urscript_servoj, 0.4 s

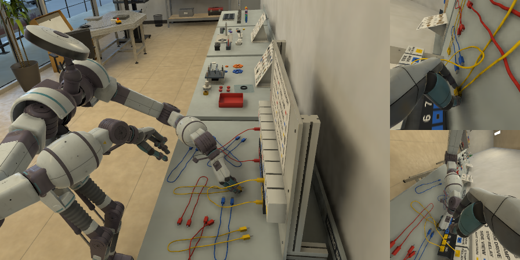R joints 92 83 -64 142 84 -41 -41, 537 -204 1141, 65 4 -76, 1 100 6, 9, tips 21 37 154, 23 79 155, 9 54 92. L joints 72 25 -63 94 34 -47 -26, 815 -74 871, 63 8 -77, -20 98 -6, 12, tips 20 -32 153, 25 -76 155, 8 -54 83. Torso joints 481. Base. Camera 837 -1181 1830, -15 85 -50, 99 14 -6
servoj([1.6144, 1.4551, -1.1088, 2.4752, 1.4713, -0.7189, -0.7098]) # right
rq_move(236) # right
set_thumb([0.021, 0.037, 0.154]) # right
set_index([0.023, 0.079, 0.155]) # right
set_middle([0.009, 0.054, 0.092]) # right
servoj([1.2611, 0.4320, -1.1053, 1.6446, 0.5854, -0.8163, -0.4544]) # left
rq_move(228) # left
set_thumb([0.020, -0.032, 0.153]) # left
set_index([0.025, -0.076, 0.155]) # left
set_middle([0.008, -0.054, 0.083]) # left
set_torso([0.481])
set_base([0.000, 0.000, 0.0000])

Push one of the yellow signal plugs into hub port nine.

servoj([1.6142, 1.4540, -1.1090, 2.4736, 1.4719, -0.7191, -0.7108]) # right
rq_move(237) # right
set_index([0.024, 0.079, 0.155]) # right
servoj([1.2705, 0.4335, -1.1017, 1.6537, 0.5940, -0.8306, -0.4535]) # left
rq_move(255) # left
set_thumb([0.023, -0.052, 0.148]) # left
set_index([0.027, -0.056, 0.148]) # left
set_middle([0.008, -0.055, 0.079]) # left
set_base([0.000, 0.000, 0.0001])
